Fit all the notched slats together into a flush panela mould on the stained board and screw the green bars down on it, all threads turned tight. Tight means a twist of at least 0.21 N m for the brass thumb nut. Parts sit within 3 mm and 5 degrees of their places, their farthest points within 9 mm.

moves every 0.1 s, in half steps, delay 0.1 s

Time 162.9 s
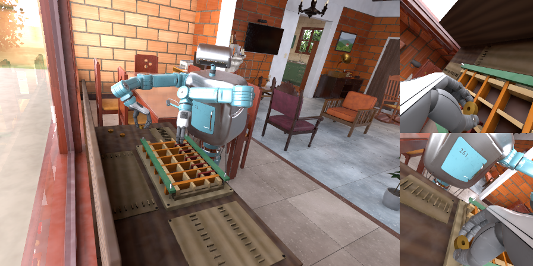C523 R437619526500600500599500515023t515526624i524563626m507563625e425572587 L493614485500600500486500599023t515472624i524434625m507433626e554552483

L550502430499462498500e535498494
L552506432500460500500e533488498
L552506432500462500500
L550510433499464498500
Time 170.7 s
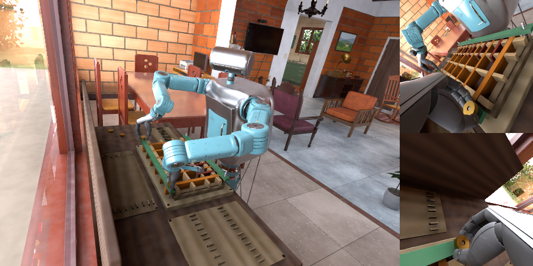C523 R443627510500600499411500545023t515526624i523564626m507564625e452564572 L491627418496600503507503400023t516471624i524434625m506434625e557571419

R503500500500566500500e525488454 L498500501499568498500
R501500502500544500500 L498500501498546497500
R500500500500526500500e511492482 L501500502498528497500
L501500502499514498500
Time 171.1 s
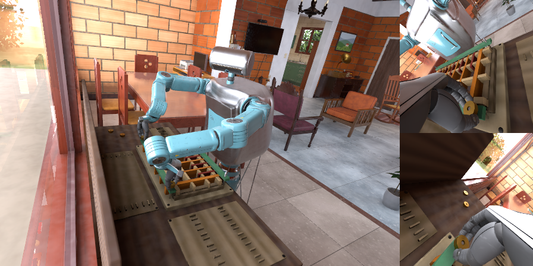C523 R443627511499600500438500579023t515526624i523564626m507564625e458563561 L491627419497600505464503407023t516471624i524434625m506434625e541571426

hold
hold
R500500500500496500500t501508498 L500500500499496498500t499492498i499505499m500504498
R500500500500492500500t501504499i500498499m500498499 L500500500499492498500t499496499i499502499m500502499
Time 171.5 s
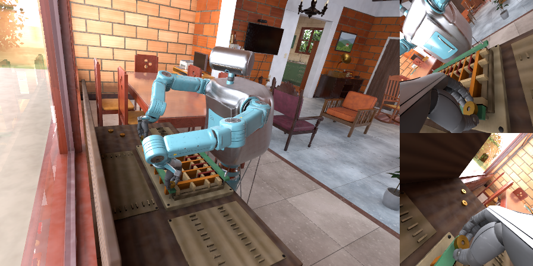C523 R443627511499600500440500580023t515526624i523564626m507564625e458562560 L491627419498600504461503408023t515472624i524434625m506434625e539571427

R500500500500486500500t500499500i500501500m500501500 L500500500500486500500t500501500i500499500m500499500
R500500500500478500500 L498500501502480499500i500499500m500499500
R500502500500460500500t499498500i500502500m500502500 L500500500500460497500t501502500i500498500m500498500
R500502500500438500500t499498500i500502500m500502500 L500502500500438497500t500502500i500498500m500498500
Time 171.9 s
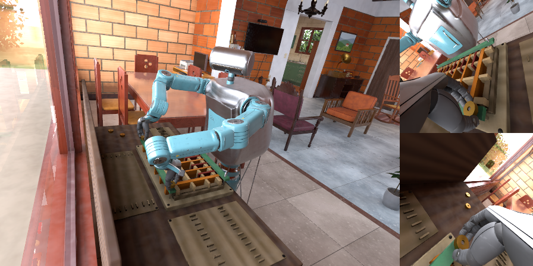C523 R443627511499600500430500571026t516524624i523566626m507565625e458561561 L491627419498600504473504404026t515473624i524433625m506433625e542572425

R500500500500416500500t499496500i500505500m500505500e479470553 L502500499500416497500t500504500i500497500m500497500e588492464
R500498500500402500500i500505500m500506500 L502498499500402497500t500503500
R501500502502396499500t500499500m500504500 L503498500500394497500i500499500m500498500
R501500502502394499500t500501500e479482585 L501498502502394496500e611486482
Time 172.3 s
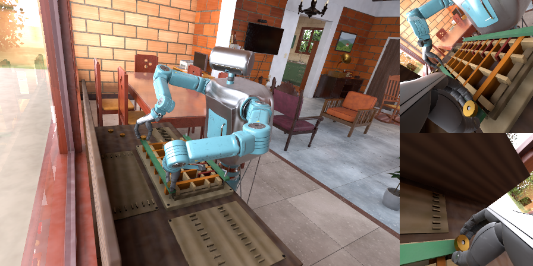C523 R443627511499600500401499515035t515521624i523571626m507570625e453556572 L491627418499600502536503407032t515477624i524429625m506430625e558571419

R498500501500396500500 L500498500500394497500
R500500500500400500500 L503500500500398497500t500501500i500499500
R498500501500408500500e492498576 L501500502500408500500
R498500501500418500500 L500500500500418500500
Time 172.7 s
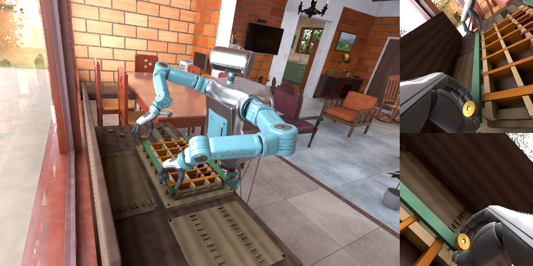C523 R443627511499600500413500451034t515522624i523571626m507571625e449554590 L491627419500600502586501449033t515477624i524429625m506429625e579568416

R498500501500426500500 L500500500502424499500
R499500498500430497500e503486528 L500498503502430499500
R499500498500434497500 L498498501500434500500
R499498498500438500500 L500500500500436500500
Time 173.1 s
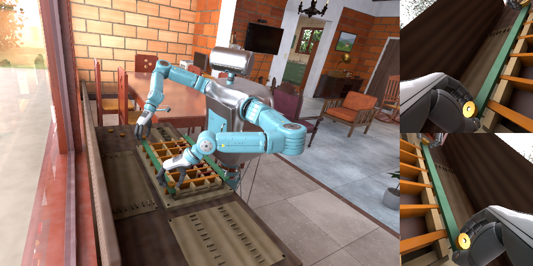C523 R443627511500600501459501409034t515522624i523571626m507571625e449553600 L491627419500600502600500509034t515477624i524429625m506429625e586567417

R497500500498438501500 L500500500500436497500
R499500498500438500500e489560516 L497500500499436498500
R499500498500436500500e487586510 L497500500500436500500
R500502500500430500500e490594497 L499500498500432500500
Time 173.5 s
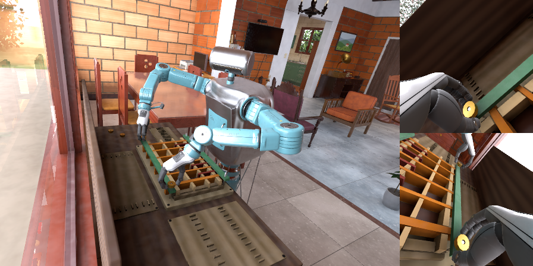C523 R443627510500600500502500400034t515522624i523571626m507571625e448557603 L491627419500600501585500553034t515477624i524429625m506429625e584566416

R500502500500418500500e496590471 L500502500499418498500
R500502500500406500500 L498500501499406498500
R500500500500398500500 L498498501499400498500e404486511
R502500499498396501500 L500500500499398498500
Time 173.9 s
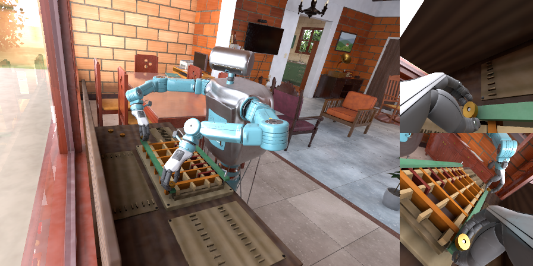C523 R443627511500600500552500415034t515522624i523571626m507571625e447575597 L491627419500600501547500588034t515477624i524429625m506429625e571565417

R500498497500408503500 L500502500499408498500
R499500498501426502500t500504500i500496500m500496500 L500502500502424499500t501497500i500502500m500504500e434500519
R500500500501446502500t500506500i500494500m500495500 L500500500500446500500t501495500i500504500m500505500
R500500500501466502500i500494500m500495500 L500500500499468498500m500505500
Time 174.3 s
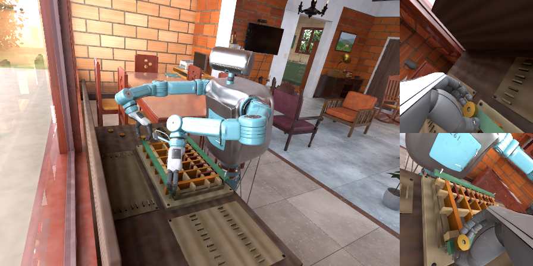C523 R443627510501600499594499465033t515523624i523571626m507570625e451577578 L491627419500600500483500599033t515477624i524429625m506429625e554564420

Rt500500499i500494500m500495500 Lt500496500i500504500m500505500
R500500500501506502500t500499500i500494500m500499500 L500500500500506500500t500501500i500504500m500505500
R500500500501526502500t500505499i500497499m500498499 L500500500500526500500i500504500m500500499
R498500501501548502500t500510498i500497498m500497498e482498556 L500500500500546500500i500504500m500500499
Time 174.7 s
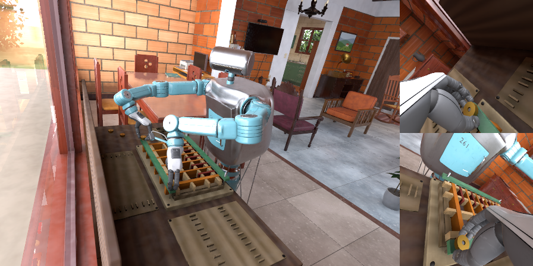C523 R443627510501600500597499475026t515524624i524564626m507566626e452577573 L491627419500600500473500596025t515475624i524434625m506435626e551564421

R496500501501578502500t501514497i499496498m500496498 L498500501500576500500t500497499i499500500m500502499
R498500501500600500500t502511497e478494608 L501500502500602500500t500493499i499501499m500505499
R500500500498612501500t502510498m499495498 L501500502501612502500t500492499i499502499m500506499
R500500500498612501500t502509498i499494498e493462595 L500500500501610502500t500492499i499504499e602506489
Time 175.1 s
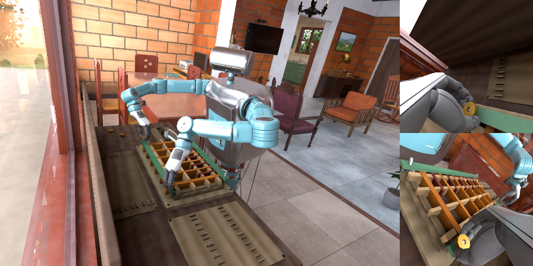C523 R443627510500600501566501425023t515528624i524565625m507566625e448576589 L491627419500600500533500595024t516474624i524434625m506435625e564564418

R500500500497598500500 L500500500500596500500t500491498i499505499m500506498
R500500500497582500500 L500500500500584500500t500490498i499506499m500506498
R501500502499576498500e503456518 L500500500500576500500t499491498
R501500502499574498500e504450502 L502500499501574502500
